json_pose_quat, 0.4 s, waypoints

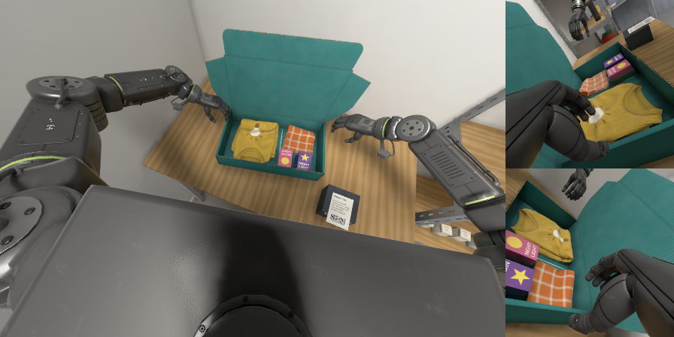R 518 -237 986, 20 15 -97, 46 86 23, 48, tips 12 9 105, 18 70 105, 3 70 105, -10 70 102, -23 71 92. L 536 221 950, -11 -24 -96, -19 96 -22, 38, tips 13 -14 105, 18 -64 105, 4 -65 105, -10 -65 102, -23 -67 92. Base. Camera 113 10 1490, 40 7 -91, 18 -98 0
{"right": {"position": [0.518, -0.237, 0.986], "rotation": [0.078, 0.248, 0.960, 0.100], "gripper": 0.048, "thumb": [0.012, 0.009, 0.105], "index": [0.018, 0.070, 0.105], "middle": [0.003, 0.070, 0.105], "ring": [-0.010, 0.070, 0.102], "little": [-0.023, 0.071, 0.092]}, "left": {"position": [0.536, 0.221, 0.950], "rotation": [0.066, 0.087, -0.987, 0.116], "gripper": 0.038, "thumb": [0.013, -0.014, 0.105], "index": [0.018, -0.064, 0.105], "middle": [0.004, -0.065, 0.105], "ring": [-0.010, -0.065, 0.102], "little": [-0.023, -0.067, 0.092]}, "base": [0.000, 0.000, 0.000]}

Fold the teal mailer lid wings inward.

{"right": {"position": [0.546, -0.266, 1.004], "rotation": [-0.043, 0.386, 0.888, 0.248], "gripper": 0.047, "thumb": [0.013, 0.009, 0.105], "index": [0.018, 0.069, 0.105]}, "left": {"position": [0.553, 0.240, 0.976], "rotation": [0.140, 0.279, -0.922, 0.227], "gripper": 0.039, "thumb": [0.013, -0.013, 0.105], "index": [0.018, -0.066, 0.105], "middle": [0.004, -0.066, 0.105], "ring": [-0.010, -0.066, 0.102]}}
